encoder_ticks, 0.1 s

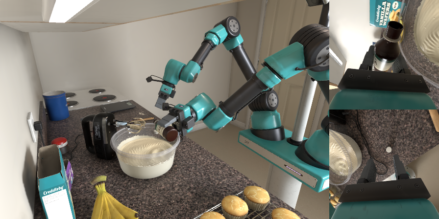R joints -7 23 111 -49 32 -109, 655 -271 152, 43 -4 -90, -44 -88 -17, 45. L joints -18 43 106 -134 62 -131, 766 54 180, 93 30 -21, -21 -5 -98, 44. Camera 991 590 467, -36 -87 -35, -92 39 -2
1964,2308,3306,1491,2410,806,45,1840,2539,3256,519,2748,554,44

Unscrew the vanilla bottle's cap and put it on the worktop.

1964,2308,3305,1491,2410,806,45,1840,2539,3256,518,2748,554,34
